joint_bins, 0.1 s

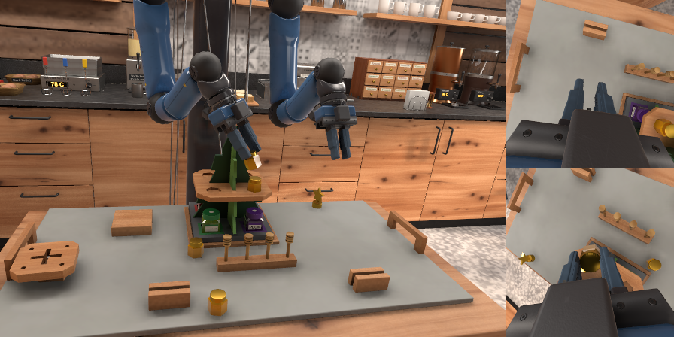R joints -20 13 112 21 -96 -11, 525 27 265, 31 48 -82, 65 -74 -19, 30. L joints 6 6 123 0 -97 -3, 537 262 261, 52 5 -85, 6 -100 -2, 20. Torso joints 755. Base. Camera 1389 -180 541, -91 23 -34, 22 97 8

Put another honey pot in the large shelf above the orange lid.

118 122 140 125 127 117 0 128 128 128 128 128 128 54 128 128 128 128
